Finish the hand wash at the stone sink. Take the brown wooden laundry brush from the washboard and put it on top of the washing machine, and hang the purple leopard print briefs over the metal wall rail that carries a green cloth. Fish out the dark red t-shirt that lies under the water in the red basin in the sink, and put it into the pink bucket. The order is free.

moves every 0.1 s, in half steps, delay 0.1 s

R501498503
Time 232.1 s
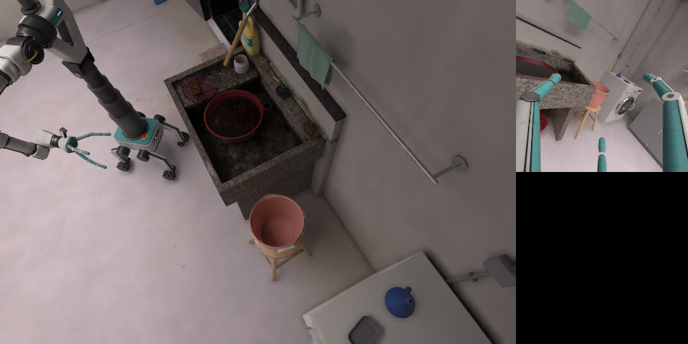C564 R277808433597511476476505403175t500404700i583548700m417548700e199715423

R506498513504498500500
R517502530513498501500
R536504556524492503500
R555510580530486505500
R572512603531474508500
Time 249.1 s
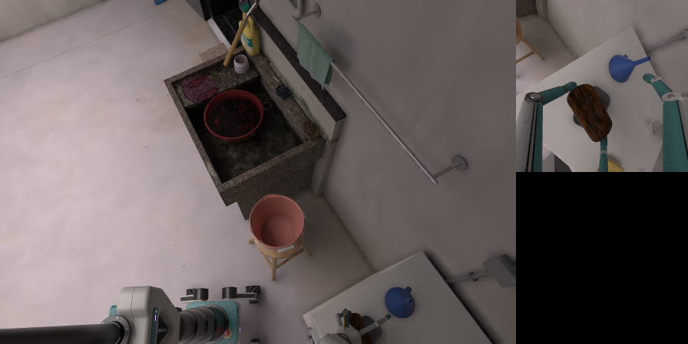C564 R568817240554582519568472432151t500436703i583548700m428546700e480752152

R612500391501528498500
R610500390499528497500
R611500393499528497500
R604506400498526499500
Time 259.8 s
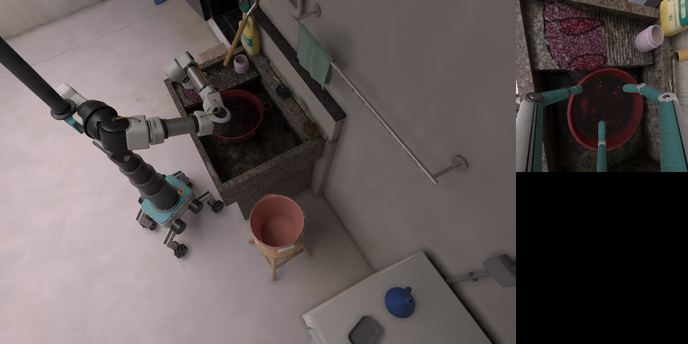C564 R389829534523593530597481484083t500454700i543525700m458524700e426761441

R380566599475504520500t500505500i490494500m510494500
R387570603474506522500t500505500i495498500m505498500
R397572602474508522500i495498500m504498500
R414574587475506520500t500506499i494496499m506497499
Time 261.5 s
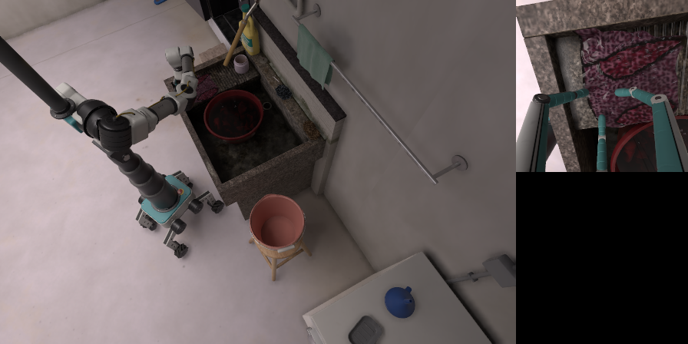C564 R360860559500600500598500481060t500463700i531518699m468518699e387769476

R507502507
R507504507
R506506506
R503510502
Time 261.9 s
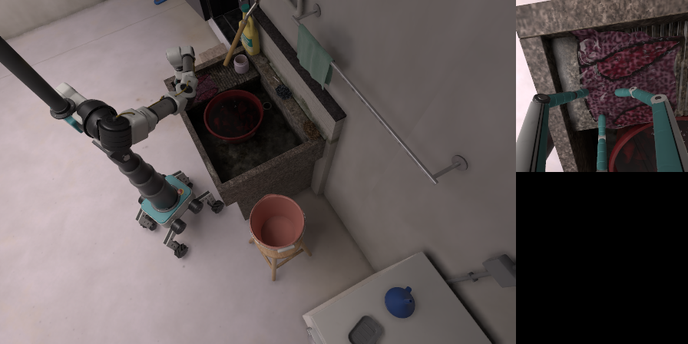C564 R361861560500600500598500481060t500463700i531518699m468518699e386769476

R502512501
R500514500
R498498499
hold
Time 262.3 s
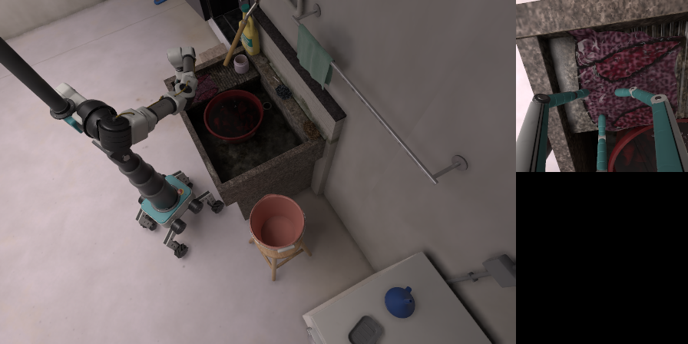C564 R361862561499600500598501481060t500464700i531518699m468519699e385769476

Rt500499500
hold
R498498499
hold
Rt500501500i499500500
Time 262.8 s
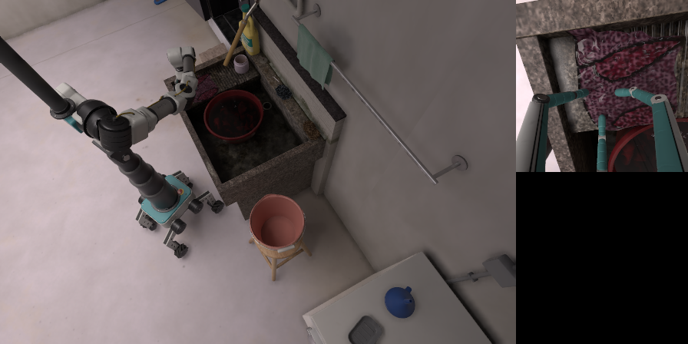C564 R362862561500600500598500481060t500463700i531518699m468518699e385769476

R498500499t500505500i496498500m504498500
R498504499
Rt500505500i496498500m504498500
R498504499t500505500i496498500m504497500
Rt500505500i496498500
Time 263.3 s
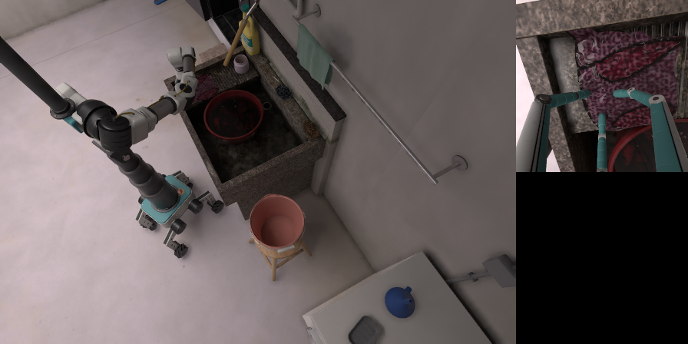C564 R361862561500600500598500481051t500468699i527516699m472516699e385769476

R500506500t500505500i496497500m504497500
Rt500505500i496497500m504498500
Rt500505500i496498500m504498500
Rt500505500i496498500m504498500
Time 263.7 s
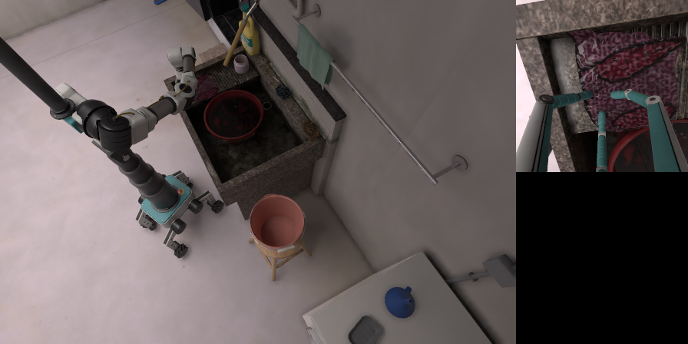C564 R361862561499600500598501481039t500473699i522512699m477514699e385769477

Rt500505500i496498500m504498500
Rt500504500i496498500m504498500
Rt500504500i496498500m504498500
Rt500504500i496498500m504497500
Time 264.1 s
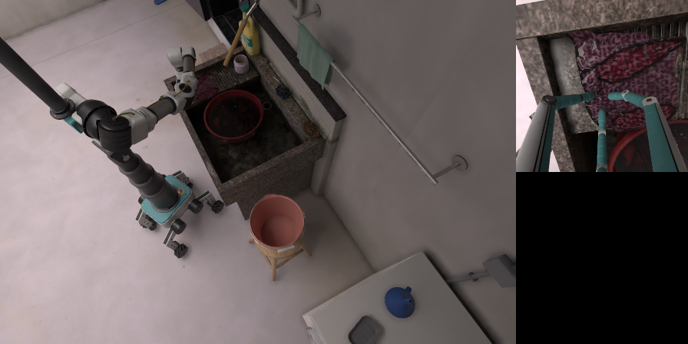C564 R361862561499600500598501481030t500478699i517510699m480512699e385769477

Rt500504500i496498500
Rt500504500i496498500m504497500
Rt500504500i496497500
Rt500504500i496497500m504498500
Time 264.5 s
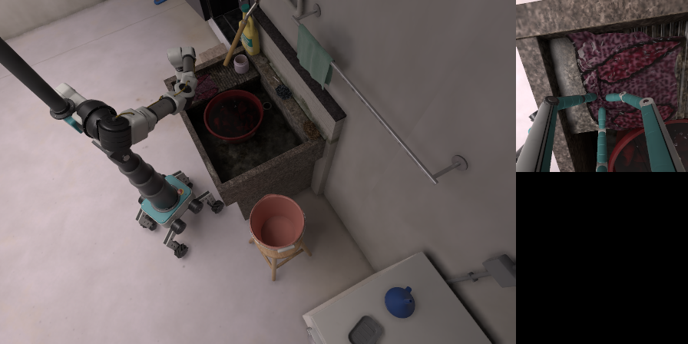C564 R361862561500600500598500481021t500482699i512507699m484510699e385769477

Rt500504500i496497500m503498500
Rt500504500i496497500m503498500
Rt500504501i495497500m503498501
Rt500504501m503498501
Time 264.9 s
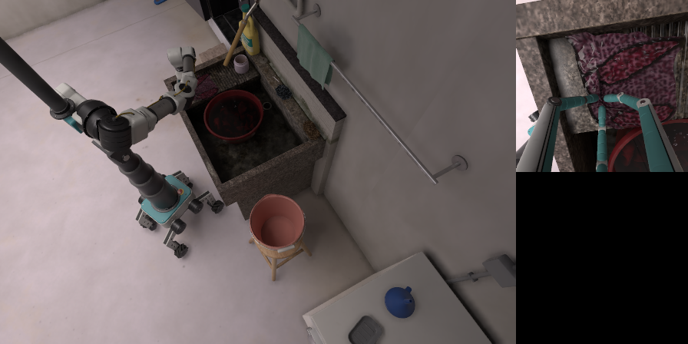C564 R362862561500600500598500481013t500487699i509505700m487508699e385769477

R498506496t500505500i495497500m504497500
Rt500506499i494497499m505496499
Rt500506499i494496499m505496499
Rt500506500i498499499m505497500
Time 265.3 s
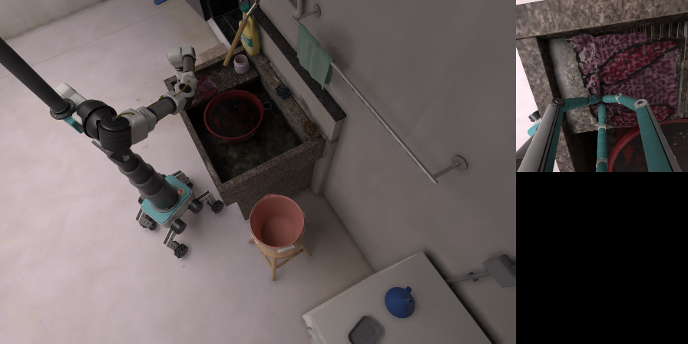C564 R362862561500600500598500481006t500491700i507504701m490506700e385769477

R498506496t500501500m505497500
Rt500503499i495497498m504498499
Rt500519492i476486488m523486489
R498506499t500533484i459476475m539477476
Rt500541478i450471465m548472467
hold
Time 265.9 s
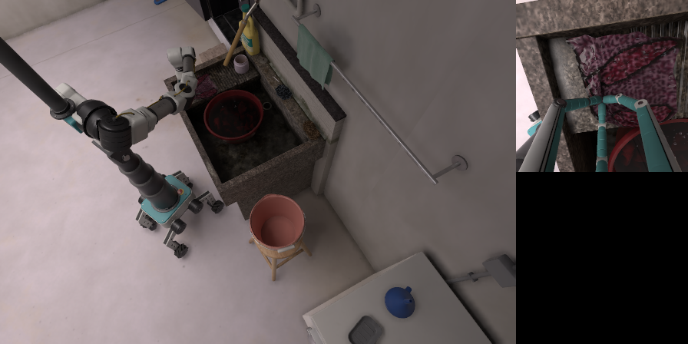C564 R362862561500600500598500481001t500494699i506504699m493504699e385769477

Rm547473468
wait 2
R498486499
R498472499501500498500
R498454499505498496500
R498440496509498494500t500539479
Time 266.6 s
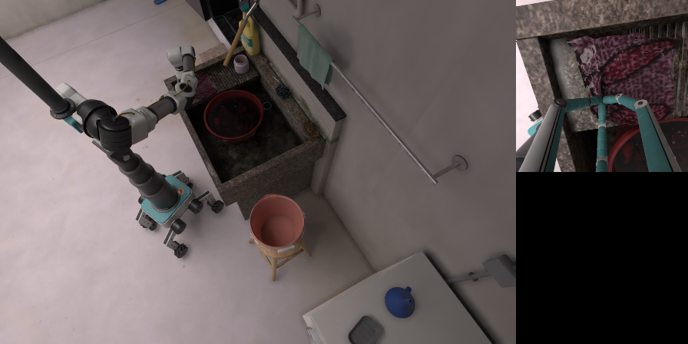C564 R362859561501600501598499481001t500494699i506504699m493504699e387768476

R498416496518496487500
R500396496526494478500
R505370492535490470500
R514358483543488466500e585452464
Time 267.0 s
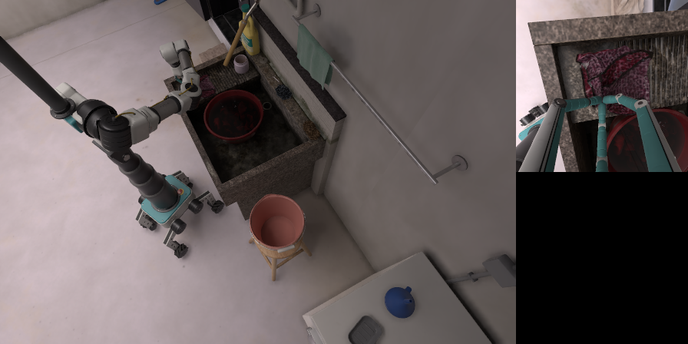C564 R363844561511598514598492484001t500494699i506504699m493504699e397764473

R528352468547486464500e594450449
R540358452549486465500
R550372440548486466500
R555392433543486470500
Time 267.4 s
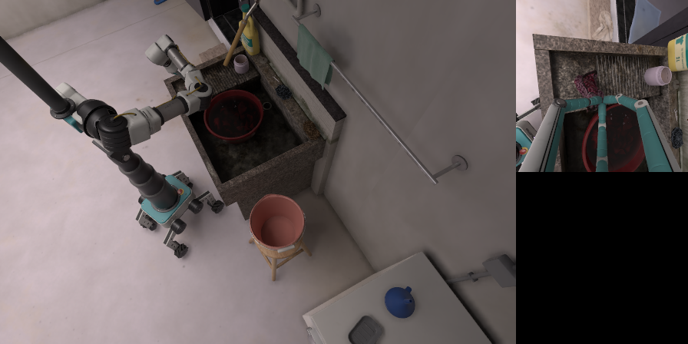C564 R371820557527587541596476487001t500494699i506505699m493504699e413755463

R551416438534488477500
R541438450523490482500
R525462468515494488500
R508482484506498494500
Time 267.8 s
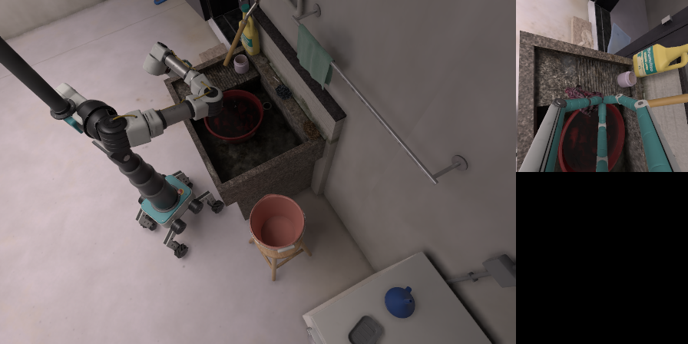C564 R379808549533575557594467488001t500494699i506505700m494504699e424750452

hold
hold
hold
R497498501
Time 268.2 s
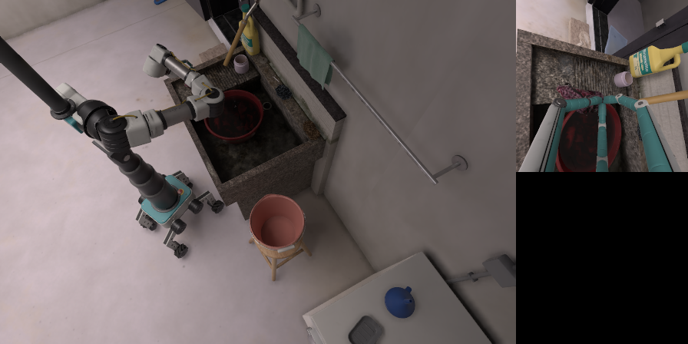C564 R379807549534575557594467488001t500494699i506505700m494504699e424750452

hold
hold
R497498501
hold
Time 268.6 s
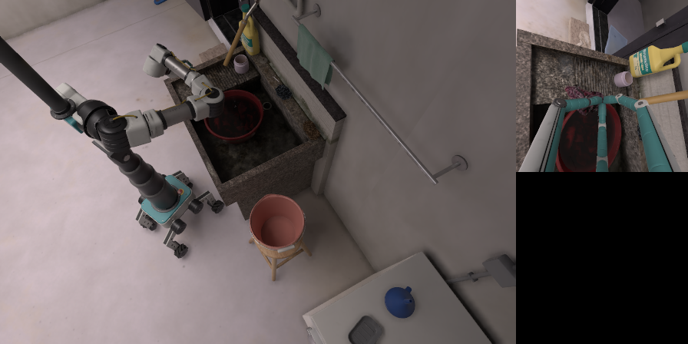C564 R379807549534575557594467488001t500494699i506505700m494504699e424750452

R497498501501500498500
hold
hold
hold
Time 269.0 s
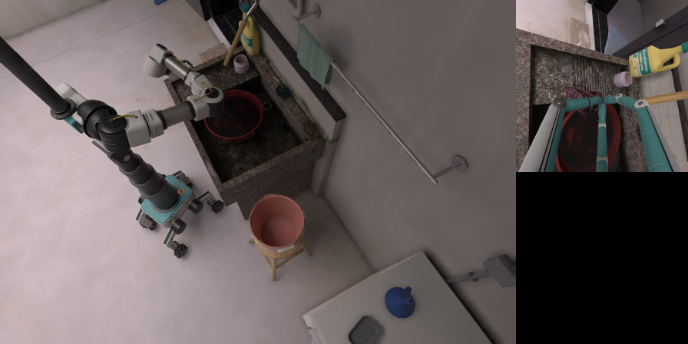C564 R379807549534574557593466488001t500494699i506505700m494504699e424750452

hold
hold
hold
hold
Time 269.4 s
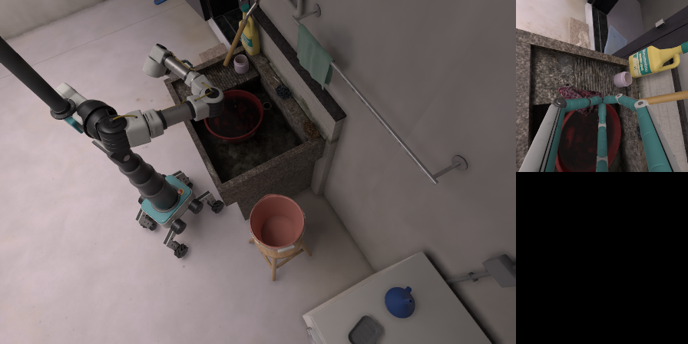C564 R379807549534574557593466488001t500494699i506505700m494504699e424750452

hold
hold
hold
hold
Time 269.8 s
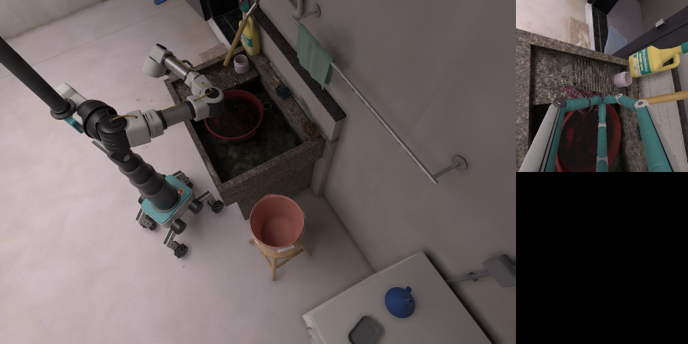C564 R379807549534574557593466488001t500494699i506505700m494504699e424750452

hold
hold
hold
hold
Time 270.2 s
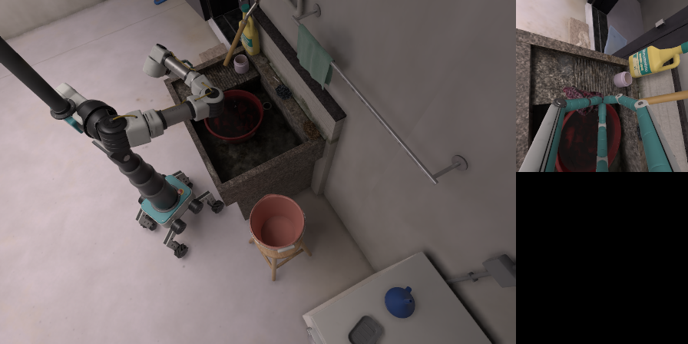C564 R379807549534574557593466488001t500494699i506505700m494504699e424750452

hold
hold
hold
hold
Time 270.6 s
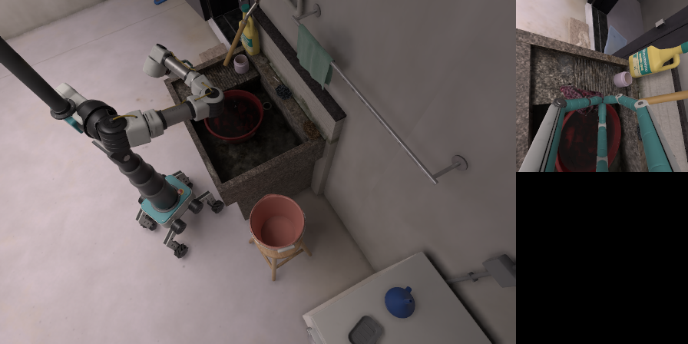C564 R379807549534574557593466488001t500494699i506505700m494504699e424750452

hold
hold
hold
hold
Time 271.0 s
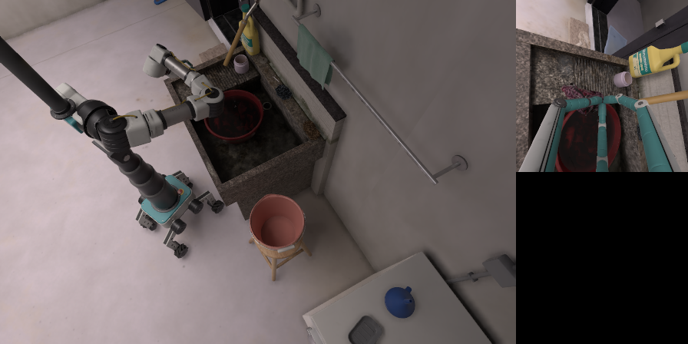C564 R379807549534574557593466488001t500494699i506505700m494504699e424750452

hold
hold
hold
hold
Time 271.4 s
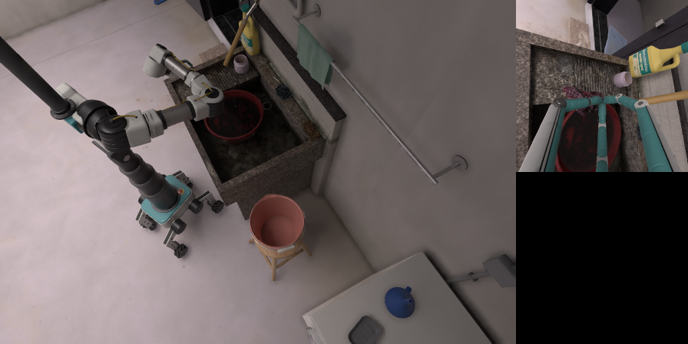C564 R379807549534574557593466488001t500494699i506505700m494504699e424750452

hold
hold
hold
R518482487501502498500
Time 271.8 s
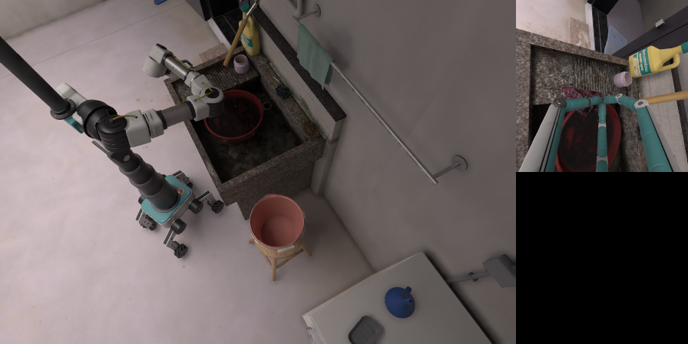C564 R379807549534574557593466488001t500494699i506505700m494504699e424750452

R540466471505506496500
R571442453507510493500
R592428438508512491500
R606416430508514491500
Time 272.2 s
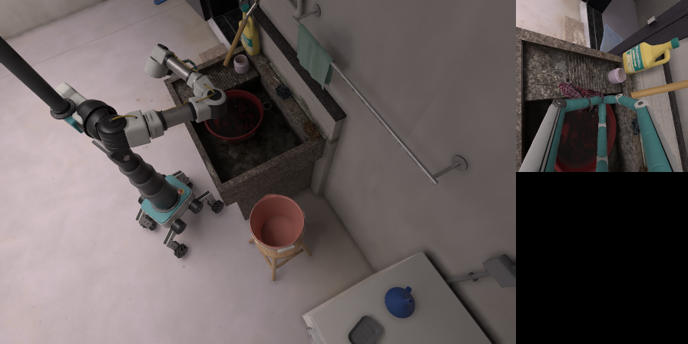C564 R389800543539571558592464483001t500494699i506505700m494504699e430746444

R614412426509516489500
R615410424511516490500
R615410424512516489500
R615410424512516489500
